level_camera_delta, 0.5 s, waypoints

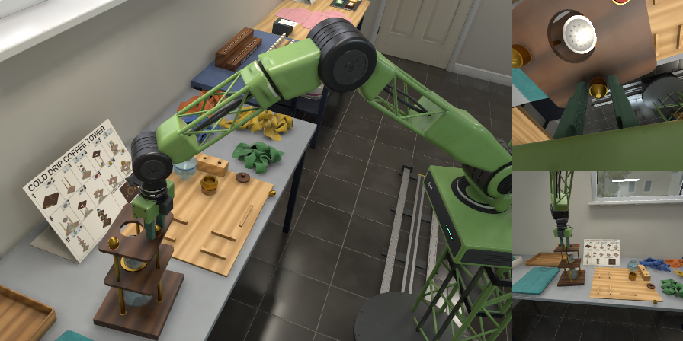R -166 869 796, 0 100 0, 41 0 91, 32. Base. Camera 1189, 7 63 78, 99 -10 0

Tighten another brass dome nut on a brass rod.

R500500500500488500468 B500500500
